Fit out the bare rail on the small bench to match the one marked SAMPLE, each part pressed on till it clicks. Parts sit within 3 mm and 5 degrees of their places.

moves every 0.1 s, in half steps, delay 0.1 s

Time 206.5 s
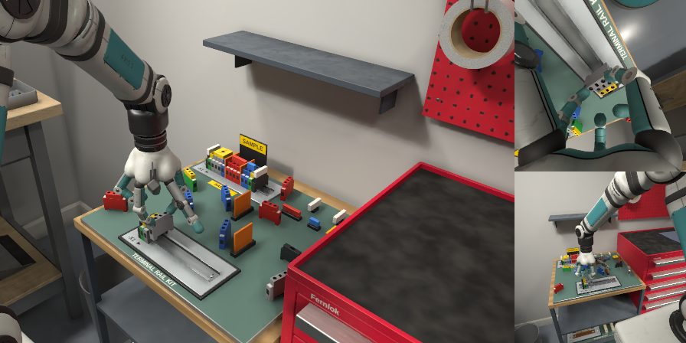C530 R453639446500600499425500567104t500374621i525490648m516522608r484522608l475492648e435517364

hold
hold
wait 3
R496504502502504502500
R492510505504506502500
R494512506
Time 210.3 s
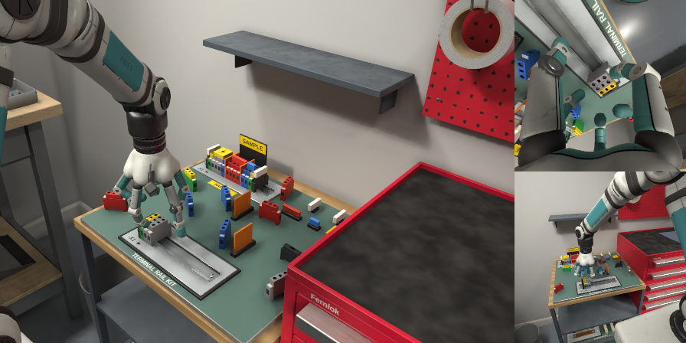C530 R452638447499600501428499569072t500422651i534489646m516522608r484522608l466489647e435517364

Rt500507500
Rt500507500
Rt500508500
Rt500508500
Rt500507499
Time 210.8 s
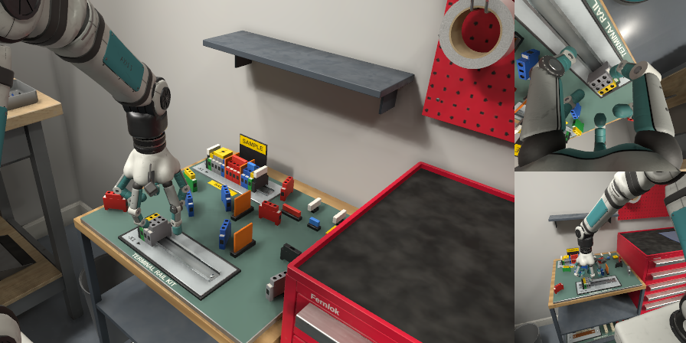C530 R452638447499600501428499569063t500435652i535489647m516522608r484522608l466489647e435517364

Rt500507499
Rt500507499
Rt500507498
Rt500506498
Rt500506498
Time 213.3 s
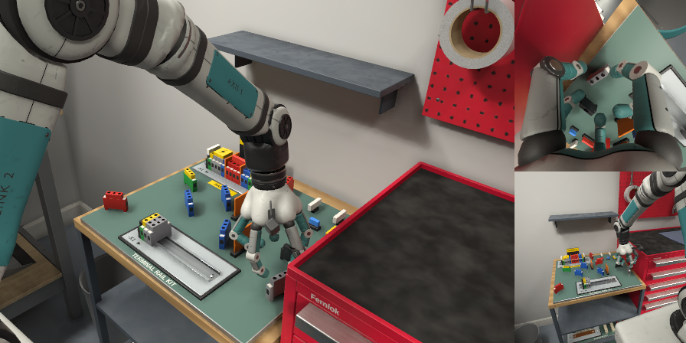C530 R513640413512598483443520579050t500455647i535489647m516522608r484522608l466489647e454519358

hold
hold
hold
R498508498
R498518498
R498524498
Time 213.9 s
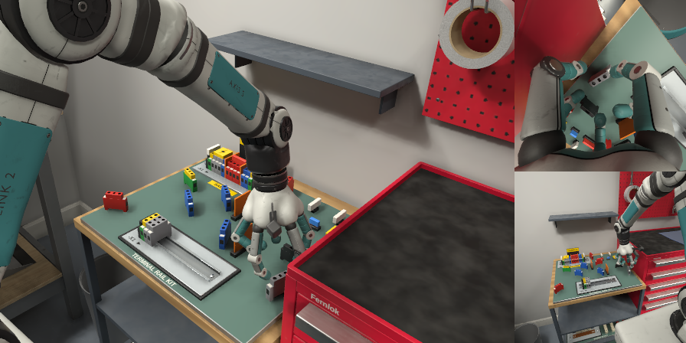C530 R513640412512598483443521579050t500455647i535489647m516522608r484522608l466489647e454519359

R498522498
R498512498
hold
R500498496
hold
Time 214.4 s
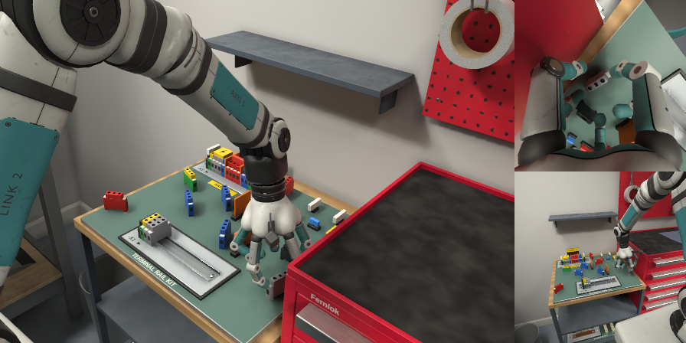C530 R512645412512598483443521579050t500455647i535489647m516522608r484522608l466489647e455520360

Ri496501501l504501501
hold
Ri496501501
Ri496501501l504501500
Ri496501500l505502500
Ri495502500l505502500
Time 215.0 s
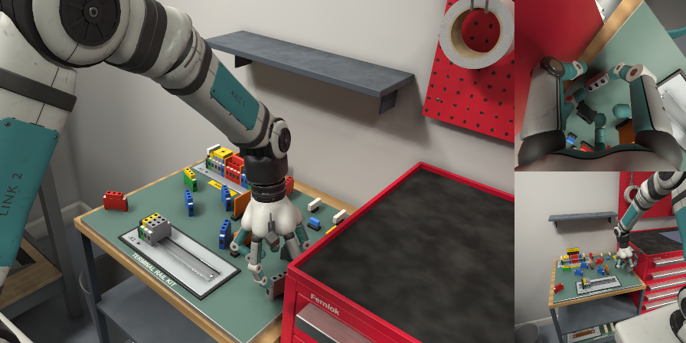C530 R513645412512598483443521579050t500455647i531490648m516522608r484522608l470490648e455520360

Ri494502499l505502499
Ri494502499l506502499
Ri494502499l506502499
Ri493502498l507501498
Ri492502497l508501497
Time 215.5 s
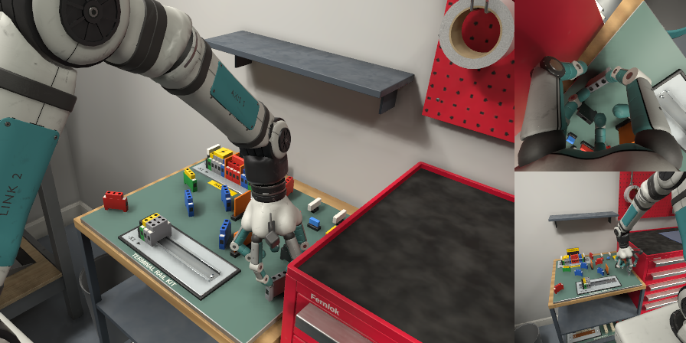C530 R513645412512598483443521579050t500455647i525492648m516522608r484522608l475493648e455520360

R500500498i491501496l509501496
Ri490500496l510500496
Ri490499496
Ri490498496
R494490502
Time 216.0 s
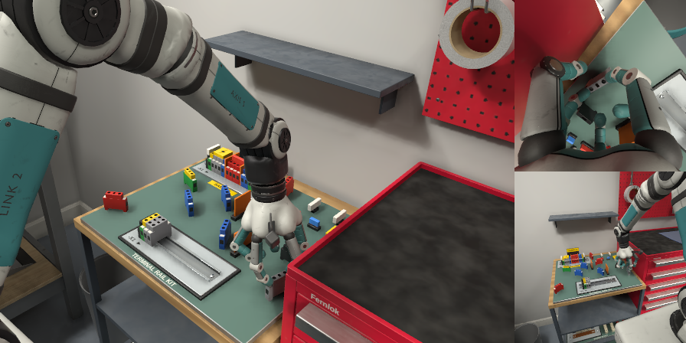C530 R513645412512598483443521579050t500455647i525492648m516522608r484522608l475492648e455520360

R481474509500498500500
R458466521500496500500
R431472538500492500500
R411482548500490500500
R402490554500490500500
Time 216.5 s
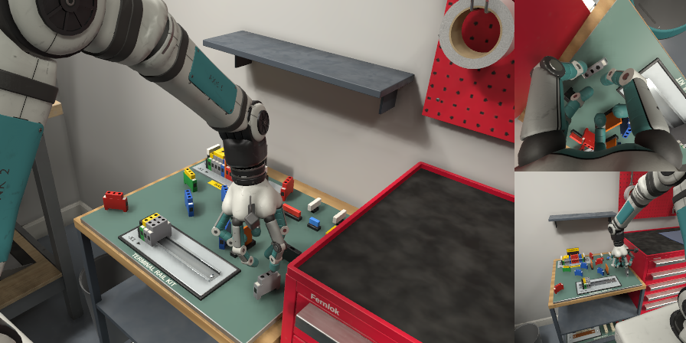C530 R499639420513598484439521576050t500455647i516491644m516522608r484522608l484492644e448517360

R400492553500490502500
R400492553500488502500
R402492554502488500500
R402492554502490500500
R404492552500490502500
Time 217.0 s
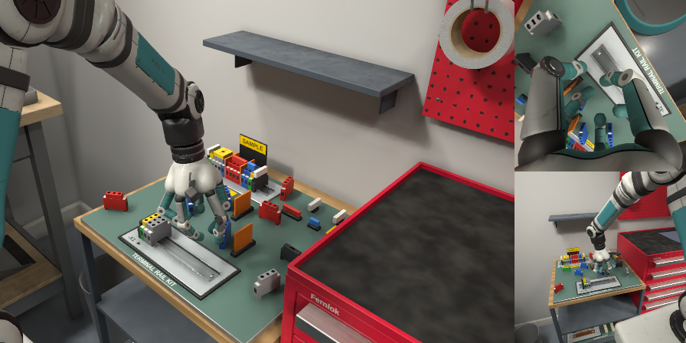C530 R472637435515598485432521570050t500455647i515491644m516522608r484522608l485493644e438517364

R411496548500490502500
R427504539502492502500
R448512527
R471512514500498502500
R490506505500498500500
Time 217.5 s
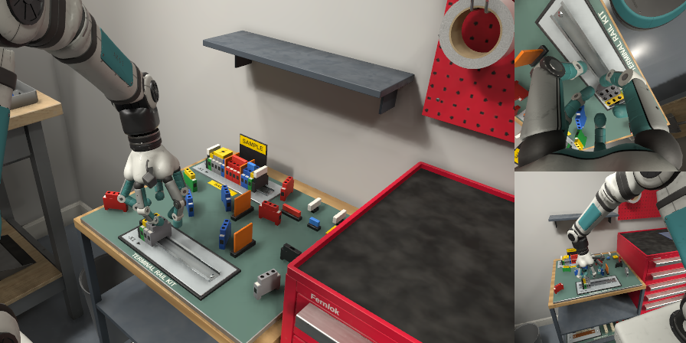C530 R455639444515598486428521566050t500455647i515491644m516522608r484522608l485493644e433520370

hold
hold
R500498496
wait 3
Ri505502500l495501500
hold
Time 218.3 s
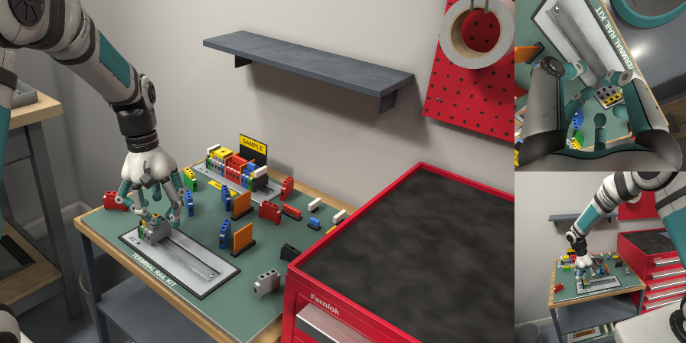C530 R455639444516598486427521565050t500455647i515491644m516522608r484522608l485493644e433520370

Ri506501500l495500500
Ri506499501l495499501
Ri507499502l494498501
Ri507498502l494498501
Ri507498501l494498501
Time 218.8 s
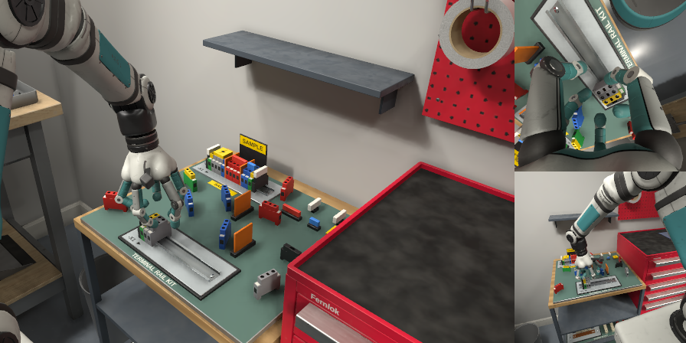C530 R455639444516598486427521565050t500455647i524492645m516522608r484522608l477493645e433520370

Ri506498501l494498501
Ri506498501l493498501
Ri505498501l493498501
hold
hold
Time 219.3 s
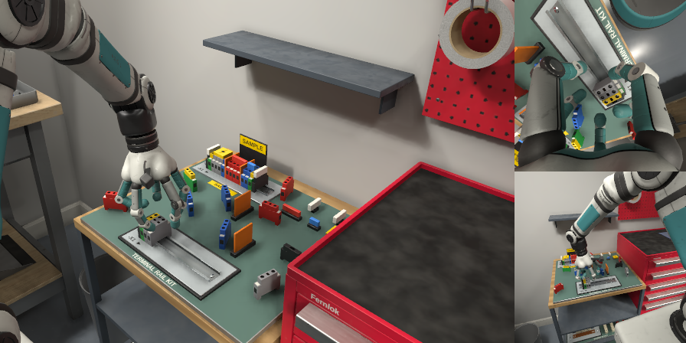C530 R455639444516598486427521565050t500455647i533489647m516522608r484522608l467489646e433520370

R519486485502502502500
R542478473504504504500i501500500
R571480455508508505500
R594492442510510507500
R605496433510512507500
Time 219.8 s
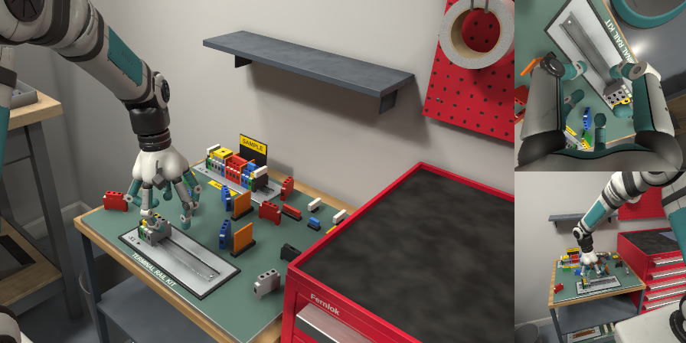C530 R466636438512599489430516569050t500455647i535489647m516522608r484522608l465489646e438516362

R607498431508512507500
R607498433508512507500
R607500433509512509500
R600500437510512507500
R590502440508510507500
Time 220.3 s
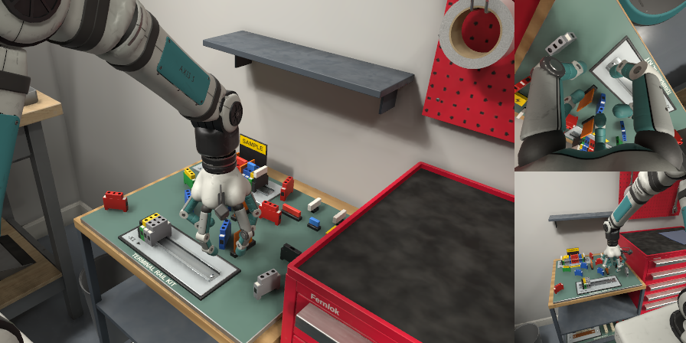C530 R491637423504600496436506577050t500455647i535489647m516522608r484522608l465489646e445515355

R569510455504508504500
R548516469502506502500
R523514486
hold
R498498498
